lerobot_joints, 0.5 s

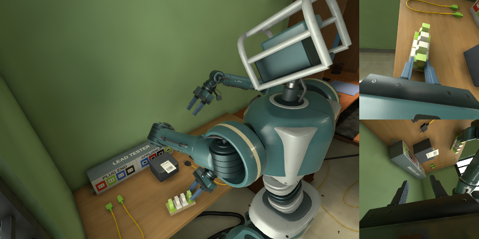R joints 73 33 -64 101 -90 65 -16, 485 10 301, 14 69 -71, -98 19 0, 54. L joints 79 11 -137 120 -111 102 21, 251 223 40, 15 74 -66, 98 -19 1, 27. Torso joints 451. Base. Camera -216 539 814, 71 -45 -54, -58 -81 -9
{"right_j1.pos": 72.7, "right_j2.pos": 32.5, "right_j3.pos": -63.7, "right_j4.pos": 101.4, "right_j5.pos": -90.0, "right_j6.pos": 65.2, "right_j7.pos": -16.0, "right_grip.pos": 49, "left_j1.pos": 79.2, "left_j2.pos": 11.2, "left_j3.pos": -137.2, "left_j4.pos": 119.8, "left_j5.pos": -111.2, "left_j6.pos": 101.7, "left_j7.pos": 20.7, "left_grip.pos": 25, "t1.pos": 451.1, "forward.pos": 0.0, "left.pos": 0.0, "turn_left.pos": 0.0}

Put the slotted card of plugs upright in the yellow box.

{"right_j1.pos": 72.7, "right_j2.pos": 32.5, "right_j3.pos": -63.7, "right_j4.pos": 101.4, "right_j5.pos": -90.0, "right_j6.pos": 65.2, "right_j7.pos": -16.0, "right_grip.pos": 49, "left_j1.pos": 79.2, "left_j2.pos": 11.2, "left_j3.pos": -137.2, "left_j4.pos": 119.8, "left_j5.pos": -111.2, "left_j6.pos": 101.7, "left_j7.pos": 20.7, "left_grip.pos": 38, "t1.pos": 451.1, "forward.pos": -0.2, "left.pos": 0.0, "turn_left.pos": 0.0}
